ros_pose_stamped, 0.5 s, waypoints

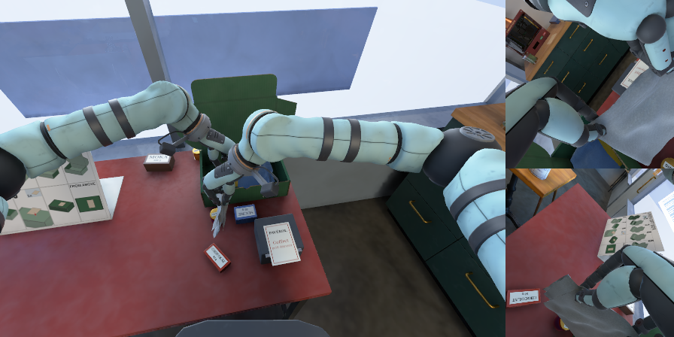R 377 73 1054, 0 -1 -100, -1 100 -1, 0, tips 12 34 105, 14 46 106, 5 38 53. L 475 71 1055, 0 0 -100, 0 100 0, 0, tips 13 -30 104, 15 -42 105, 5 -38 53. Base. Head 0 45. Camera 95 7 1470, 68 0 -74, 0 -100 1
right_pose: {position: {x: 0.3766, y: 0.0733, z: 1.0543}, orientation: {x: 0.003, y: -1.000, z: 0.003, w: 0.002}}
right_gripper: {position: 0.0000}
right_thumb: {thumb_x: 0.0122, thumb_y: 0.0337, thumb_z: 0.1049}
right_index: {index_x: 0.0135, index_y: 0.0461, index_z: 0.1059}
right_middle: {middle_x: 0.0053, middle_y: 0.0375, middle_z: 0.0531}
left_pose: {position: {x: 0.4745, y: 0.0715, z: 1.0549}, orientation: {x: 0.001, y: 1.000, z: -0.002, w: 0.001}}
left_gripper: {position: 0.0000}
left_thumb: {thumb_x: 0.0132, thumb_y: -0.0299, thumb_z: 0.1045}
left_index: {index_x: 0.0150, index_y: -0.0422, index_z: 0.1052}
left_middle: {middle_x: 0.0055, middle_y: -0.0379, middle_z: 0.0527}
base: {forward: 0.0000, left: 0.0000, turn_left: 0.000}
head: {pan: -0.001, tilt: 0.786}

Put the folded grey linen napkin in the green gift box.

right_pose: {position: {x: 0.3773, y: 0.0682, z: 1.0543}, orientation: {x: 0.003, y: -1.000, z: 0.000, w: 0.003}}
right_thumb: {thumb_x: 0.0131, thumb_y: 0.0446, thumb_z: 0.1013}
right_index: {index_x: 0.0151, index_y: 0.0351, index_z: 0.1020}
left_pose: {position: {x: 0.4753, y: 0.0663, z: 1.0547}, orientation: {x: 0.000, y: 1.000, z: -0.002, w: 0.000}}
left_thumb: {thumb_x: 0.0135, thumb_y: -0.0413, thumb_z: 0.1012}
left_index: {index_x: 0.0158, index_y: -0.0317, index_z: 0.1009}
left_middle: {middle_x: 0.0055, middle_y: -0.0374, middle_z: 0.0531}
base: {forward: 0.0001, left: -0.0004, turn_left: 0.000}
head: {pan: -0.001, tilt: 0.785}
